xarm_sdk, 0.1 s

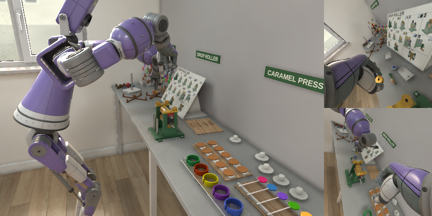R 421 -348 394, 0 0 -100, 77 64 0, 35, tips 15 22 124, 23 71 125, 6 72 125, -10 40 66. L 511 2 221, 0 1 -100, -9 -100 -1, 19, tips 16 -31 124, 24 -65 125, 7 -65 125, -10 -43 56. Base. Camera 79 -1219 592, 33 88 -35, 94 -35 1
right.set_servo_cartesian([420.9, -348.2, 394.0, -179.9, -0.2, 129.7])
right.set_gripper_position(306)
right.move_thumb(14.6, 22.2, 124.4)
right.move_index(23.4, 71.4, 125.3)
right.move_middle(6.0, 71.9, 124.7)
right.move_ring(-9.9, 40.1, 65.6)
left.set_servo_cartesian([510.7, 2.1, 221.0, -179.7, 0.2, -5.0])
left.set_gripper_position(167)
left.move_thumb(16.3, -31.1, 123.8)
left.move_index(24.0, -65.0, 125.0)
left.move_middle(6.6, -64.9, 124.7)
left.move_ring(-10.3, -43.1, 55.9)
base.move(0.0, 0.0, 0.0)

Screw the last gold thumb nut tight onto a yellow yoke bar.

right.set_servo_cartesian([420.3, -348.7, 394.0, -179.9, -0.2, 129.7])
right.set_gripper_position(302)
right.move_thumb(14.6, 22.2, 124.5)
right.move_index(23.4, 71.8, 125.5)
right.move_middle(6.0, 72.6, 124.7)
right.move_ring(-9.9, 40.1, 65.7)
left.set_servo_cartesian([510.2, 1.8, 221.4, -179.7, 0.2, -5.0])
left.set_gripper_position(37)
left.move_thumb(17.5, -46.1, 118.9)
left.move_index(22.6, -56.7, 122.8)
left.move_middle(6.3, -57.6, 122.1)
left.move_ring(-10.3, -43.2, 55.9)
base.move(-3.0, -31.0, 0.0)
